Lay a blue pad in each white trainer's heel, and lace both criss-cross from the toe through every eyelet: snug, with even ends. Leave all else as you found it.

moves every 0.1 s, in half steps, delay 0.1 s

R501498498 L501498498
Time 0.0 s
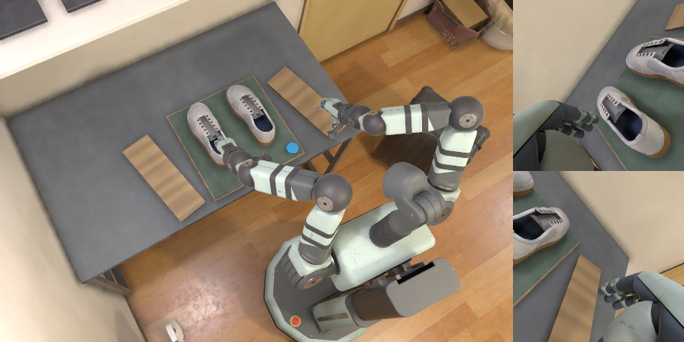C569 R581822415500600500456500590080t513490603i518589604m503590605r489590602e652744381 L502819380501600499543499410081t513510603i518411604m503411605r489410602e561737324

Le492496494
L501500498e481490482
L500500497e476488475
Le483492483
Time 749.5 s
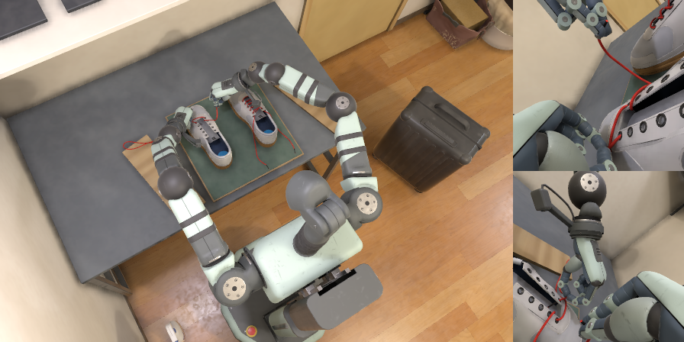C569 R489835435474596491405473485000t510534606i514542605m505537557r492535550e582786406 L466854427510597522483523404000t515466591i516457591m505462552r492464547e467771339

R502496523501484506500m500500498r500501498
R502496510502492501500
Rt502511497i501491497
Rt502510497i500492497m500500501r500500501
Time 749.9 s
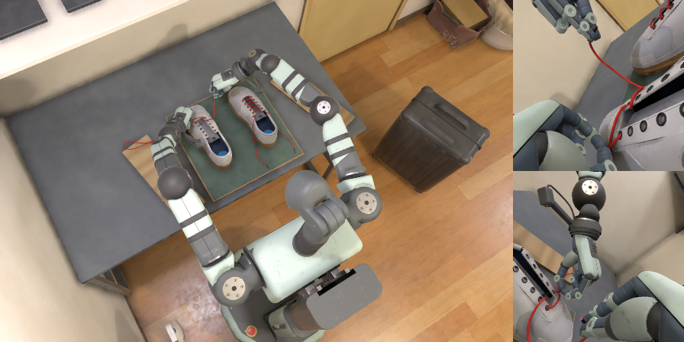C569 R489835441472595488409469472000t511535606i515543605m505537555r491535549e571788403 L466854427510597522483523404000t515466591i516457591m505462552r492464547e467771339

Rr500499502
hold
Rm500500501
hold
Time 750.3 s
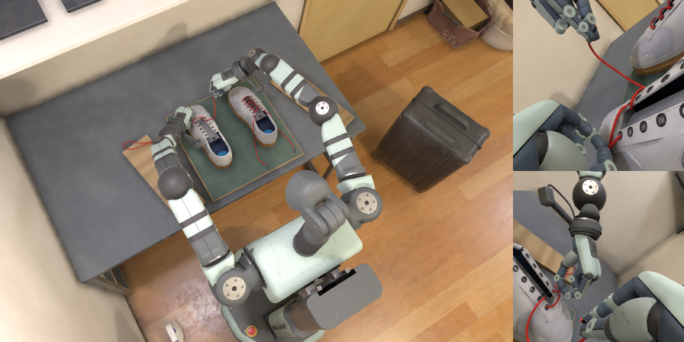C569 R489834441472595488409470471000t510535606i514543605m505537556r492535550e571788403 L466854427510597522483523404000t515466591i516457591m505462552r492464547e467771339

L501498498500498500500
L501498496501496496500
L501498496502492491500
L501500493501484486500
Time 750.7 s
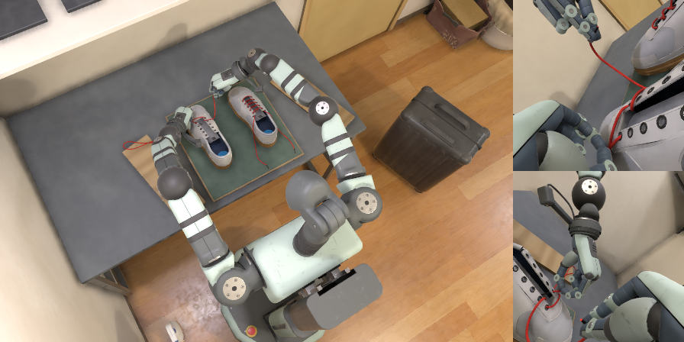C569 R489834441472595488409470471000t510535606i514543605m505537557r492535550e571788403 L466854427512597522485524404000t515466591i516457591m505462552r492464547e467771339

L504500493502478478500
L502498491503476477500
L502498491503476477500
L502498494502480481500
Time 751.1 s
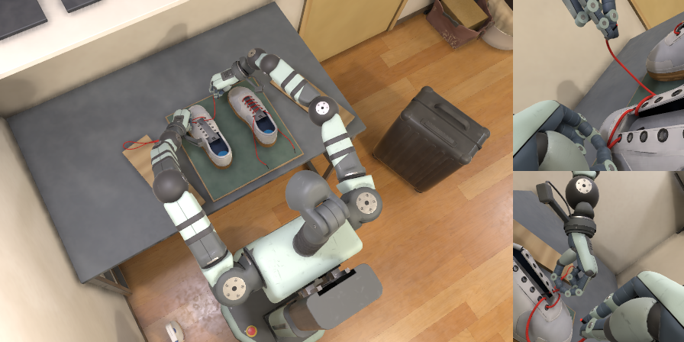C569 R488834441472595488409470471000t510535606i514543605m505537557r492535550e571788403 L467854426522594526504526403000t515466591i516457591m505462552r492464547e464771337

L502500494502488488500
L501498496501494493500
L500498497
L501498498500500500500
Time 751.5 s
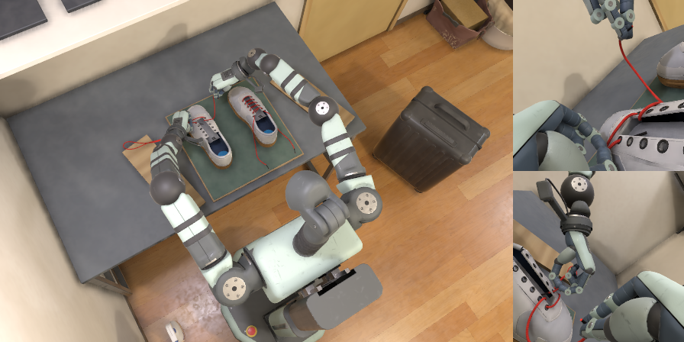C569 R489834441472595488409470471000t510535606i514543605m505537557r492535550e571788403 L467854426528592529514526404000t515466591i516457591m505462552r492464547e463771336

hold
hold
L500498497
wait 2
Lt500495496i501503497m500500502r500500502
Lt500502498i500496499m500501506r500502505
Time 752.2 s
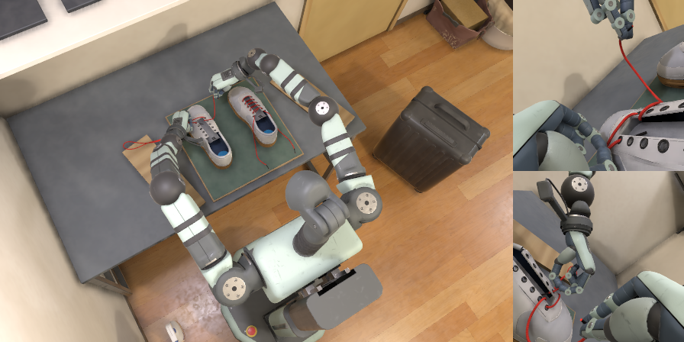C569 R488834441472595488409470471000t510535606i514543605m505537557r492535550e571788403 L467854426528592528513526404000t515466591i516457591m505462553r492464547e463771336

Lt500507500i499492500r500501505
Lt499508501i498491501m500501507r500501505
Li499494501m500500505r500501505
Lt500503500m500500502
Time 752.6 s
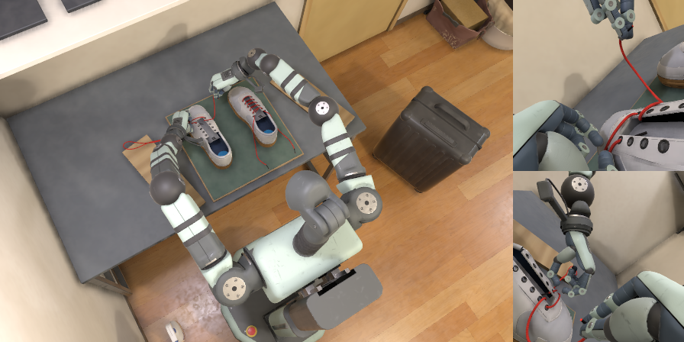C569 R488834441472595488409470471000t510535606i514543605m505537557r492535550e571788403 L467854426528592528513526404003t515472590i515449591m505464560r492466553e463771336

Lm500500502
Lm500500501
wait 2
L500490497
L498482496
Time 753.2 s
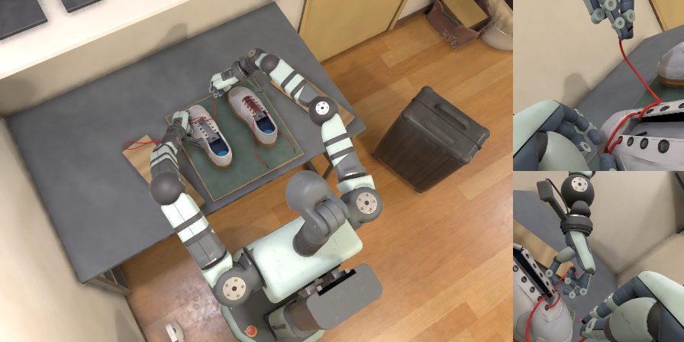C569 R488834441472595488409470471000t510535606i514543605m505537557r492535550e571788403 L467854426528592528513526404006t515474590i515447592m505464562r492467556e463771336

L498472493499498502500
L501468493497496503500
L514466496494490508500
L524464499490484512500
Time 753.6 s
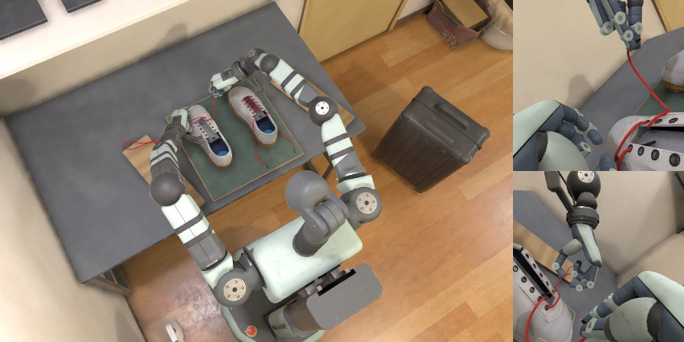C569 R488834441472595488409470471000t510535606i514543605m505537557r492535550e571788403 L467848425525593528515525404006t515474590i515447592m505464562r492467556e463767334

L533460501484480516500
L534458502482476519500
L534458502482476519500
L530462501485478518500
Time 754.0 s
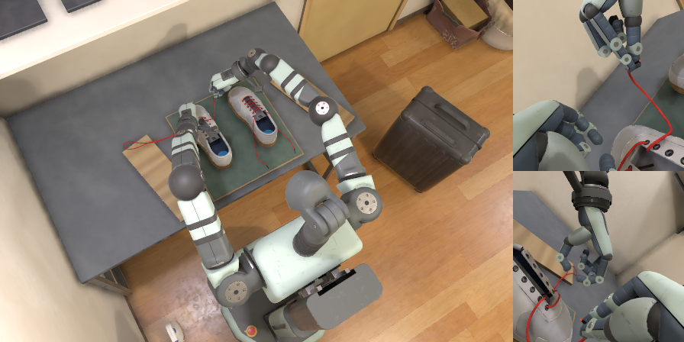C569 R489834441472595488409470471000t510535606i514543605m505537557r492535550e571788403 L472842425513597521525518405006t515474590i515447592m505464562r492467556e476756335

L523470501489482514500
L516480500494488508500
L507492498497494503500
hold
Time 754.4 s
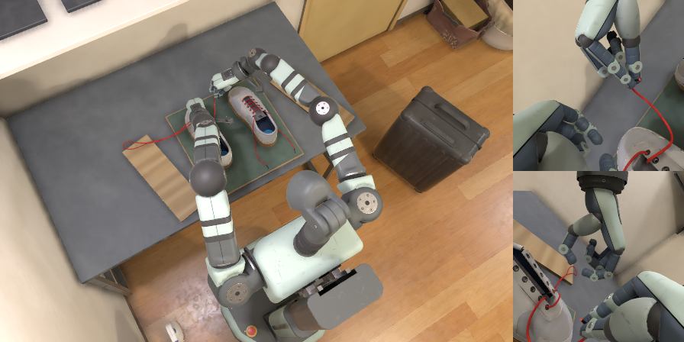C569 R489834441472595488409470471000t510535606i514543605m505537557r492535550e571788403 L477836425501599514537513408006t515474590i515447592m505464562r492467556e489752336

L500498497
hold
hold
Lt500502504i499497505
Lt500512511i498485512
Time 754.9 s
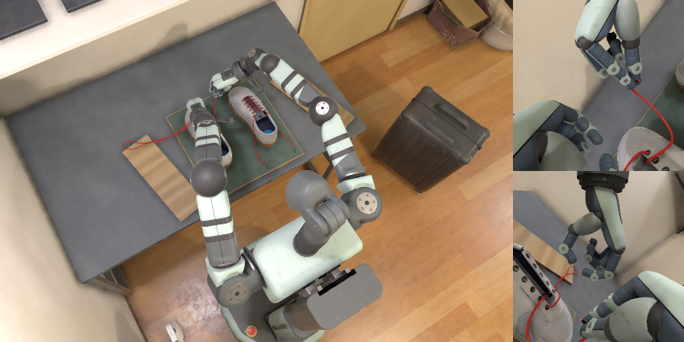C569 R489835441472595488409470471000t510535606i514543605m505537557r492535550e571788403 L477836425500599514537512408006t515474590i515447592m505464562r492467556e489751336

Lt500526514i497472513
Lt499530509i499472507
Lt499525503i500479500
Lt498514499
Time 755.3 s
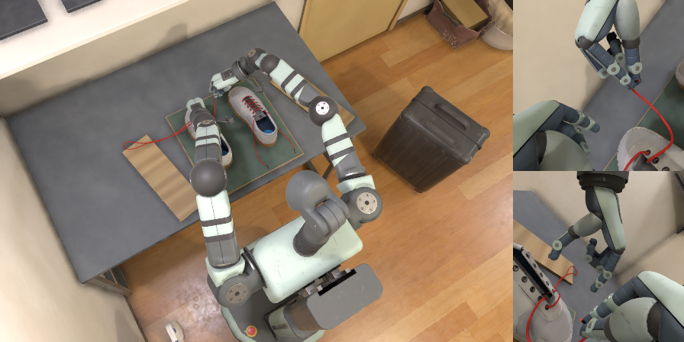C569 R489834441472595488409470471000t510535606i514543605m505537557r492535550e571788403 L477836425500599514537512408048t514501605i512418605m505464562r492467556e489751336

hold
hold
L500500497499500502500t499498500i500501500
L500502497497498503500t500495501i500505501
L501504498496494505500t500492501i500508501
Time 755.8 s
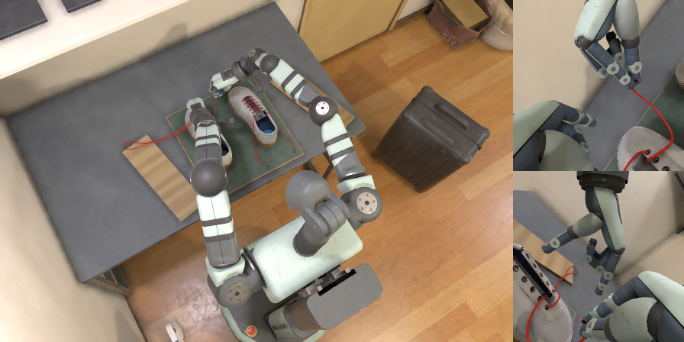C569 R489834441472595488409470471000t510535606i514543605m505537557r492535550e571788403 L477836425500599513537512408058t513509604i513412604m505464562r492467556e490752336

L501506498495490506500t500490501i500509501e511514515
L503510500492488509500t500489500i500510500e510520519
L503514500490486512500t500489500i500510500e511526522
L501516498488486511500t500489500i500511500e512532523
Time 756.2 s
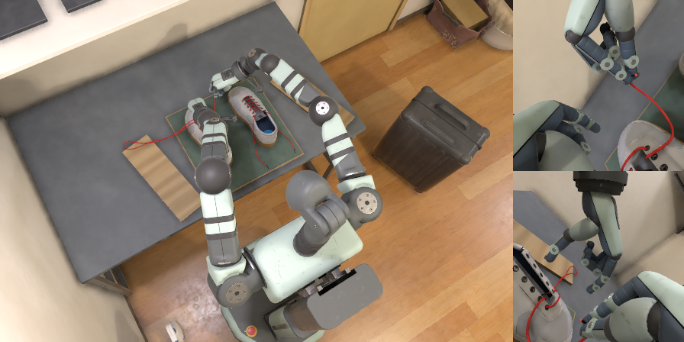C569 R489834441472595488409470471000t510535606i514543605m505537557r492535550e571788403 L477838425494599508543510410041t513497605i513424605m505464562r492467556e492753338

L501514498490486510500t500489500i500511500e512532523
L501514498492488509500t500489500i500511500e511532522
L501514498494490508500t500491500i500511500e509530520
L500514497495494506500t500492500i500511500e503526515
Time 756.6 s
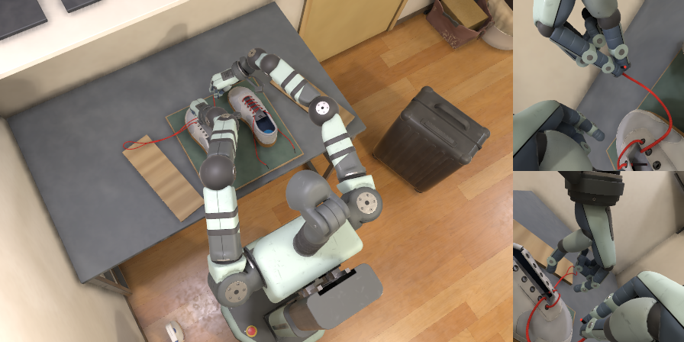C569 R489835441472595488409470471000t510535606i514543605m505537557r492535550e571788403 L477841425486599500551507414021t513484605i513437605m505464562r492467556e495758342

L500510497t500491500i500505500e497520510
L500508497t500497500i500505500e492516506
L498508496t500496500i500503500e491514505
L498506496t500499499r500500499e492512506
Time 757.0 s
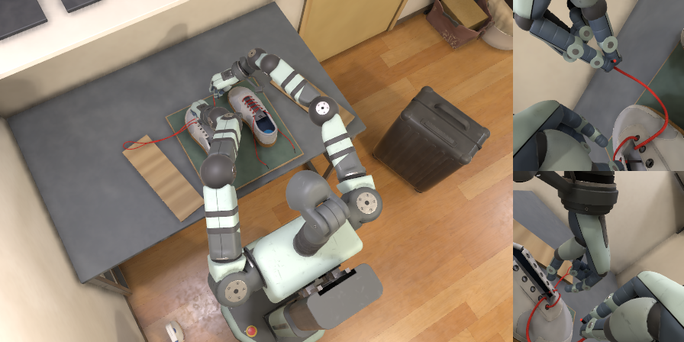C569 R489835441472595488409470471000t510535606i514543605m505537557r492535550e571788403 L477843425484599498552507415010t513477605i513445605m505464562r492467556e495762344

L500506497t500493498i501507498m500500499r500500498
L500506497t500498500i500501500m500499500r500499500
L500506497t500496499i501504499r500499500
L500504497t500493498i501507498m500500498r500499498
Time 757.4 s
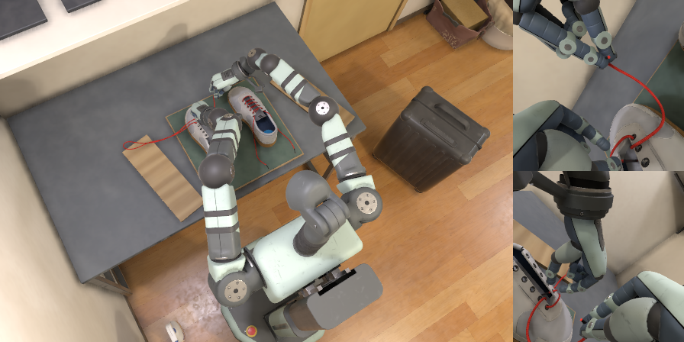C569 R489834441472595488409470471000t510535606i514543605m505537557r492535550e571788403 L477845425485599498552507415004t513473604i513450605m506463562r492466555e494763345

Lt500501500i500499500m499500500r500501500
Lt500503501i499496501m500500501r500501501
Li499494502
hold
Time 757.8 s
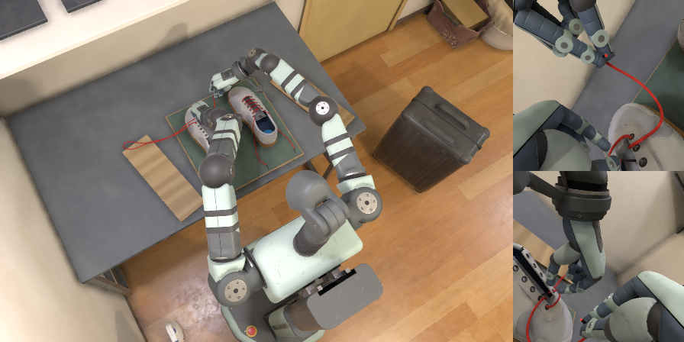C569 R489835441472595488409470471000t510535606i514543605m505537557r492535550e571788403 L477846426484599498552507415003t513472604i513450605m505463562r492467555e494763345

Le482512503
Le463522503
Le455528504
L498500496e458532504
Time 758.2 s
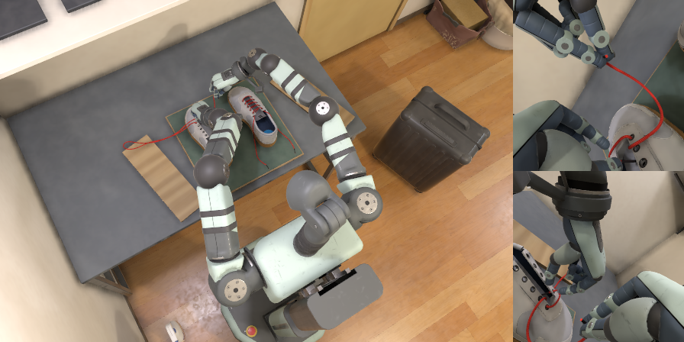C569 R489834441472595488409469471000t510535606i514543605m505537557r492535550e571788403 L477846426485599499552507415005t513473604i513448605m506463563r492467556e490765345

Le461536507
L501500496e464540506
Le468538504
Le472540505
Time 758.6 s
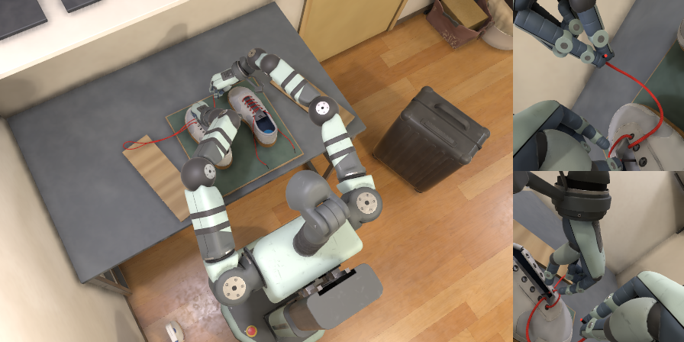C569 R489834441472595488409470471000t510535606i514543605m505537557r492535550e571788403 L477846426485599499552507415005t513474604i513448605m506463563r492467556e482771345

L498498496499500502500t500499500i500502500e476540504
L501500496496500505500e492534506
L503502497495502509500t500494499i501506498m500500499r500500499
L507504498493506515500t500498500i500501500r500499500
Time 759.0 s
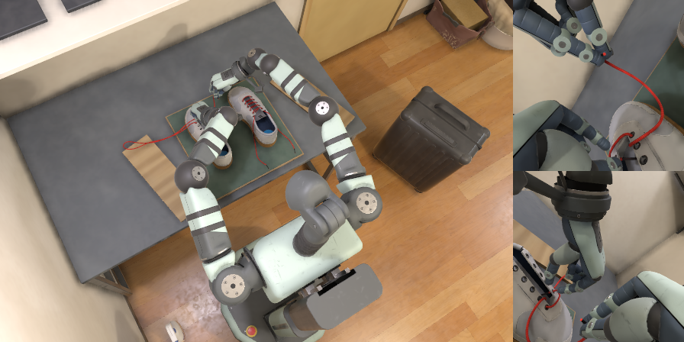C569 R488834441472595488409470471000t510535606i514543605m505537557r492535550e571788403 L476846425483598497552507415004t513473604i513450605m506463563r492467556e477778346

L507504498489508522500t500498499i501503499
L507506498486508527500t500502501i500498501
L508508499484510528500t500499500i500502500
L507510498484510528500t501493498i501506498m500500498r500500498
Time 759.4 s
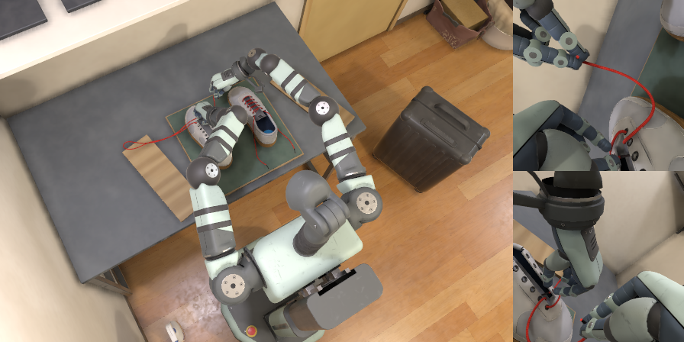C569 R489834441472595488409470471000t510535606i514543605m505537557r492535550e571788403 L477847425467594491546507412001t513471604i514452605m506463562r492466555e484779349

L505512497487508525500t499500500i500499500m500500501r500501500
L504512495490506518500t499502501
L501512496494504511500
L497512495i499498501
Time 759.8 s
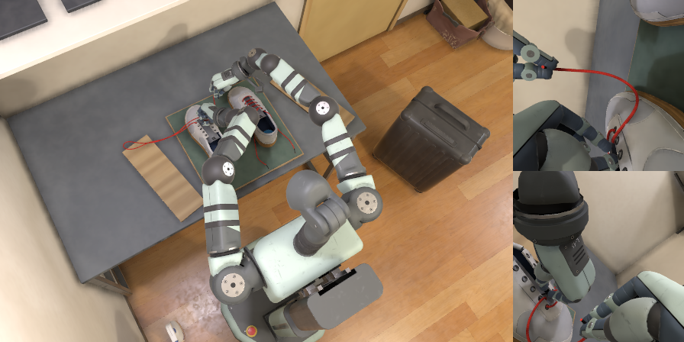C569 R489835441472595488409470471000t510535606i514543605m505537557r492535550e571788403 L478850425452586485540506409000t512470604i514452605m506463562r492467555e494783352

L497514495499500502500
L494514495
L497514495
L492510494t501500500
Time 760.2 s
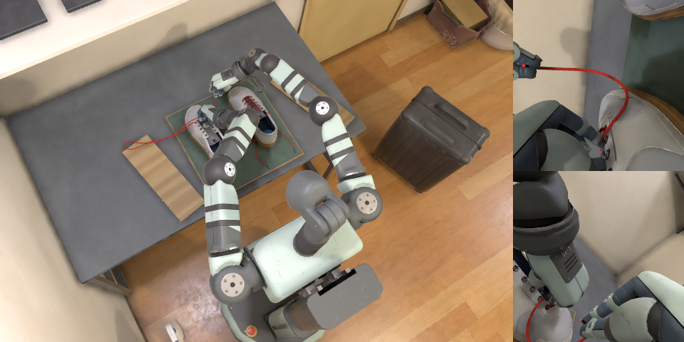C569 R489834441472595488409470471000t510535606i514543605m505537557r492535550e571788403 L477853425451586484540506408002t512471605i513450606m506463563r492467555e495785352

L491506492
L491504492
hold
hold
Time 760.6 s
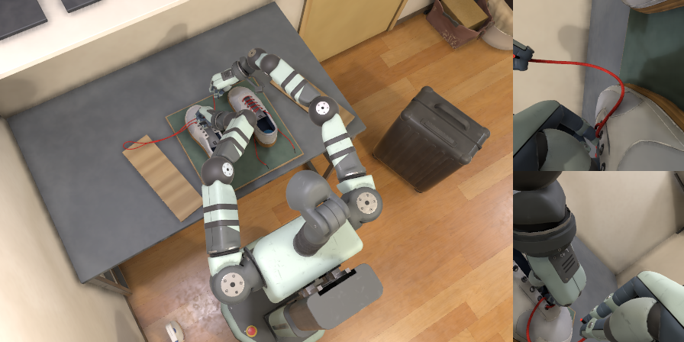C569 R489835441472595488409470471000t510535606i514543605m505537557r492535550e571788403 L476854424451586484540506408002t512471605i513450606m506463563r492467555e493785352

hold
Lt501497500i501504500
Lt501495500i501506500
L500500497i501506500
Lt500495500i501508499
Lt500495500i501508498
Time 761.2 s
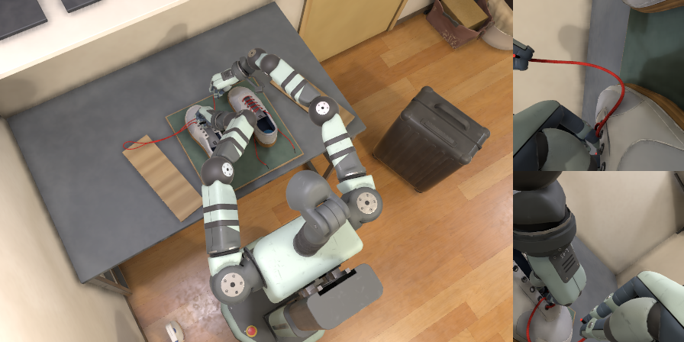C569 R489834441472595488409470471000t510535606i514543605m505537557r492535550e571788403 L476854424451586484540506408000t512468605i514453606m506463563r492467555e493785352

Lt500494500
Lt501493499
Lt501493498m500500499
Lt502488496i502511496m500500497r500500498
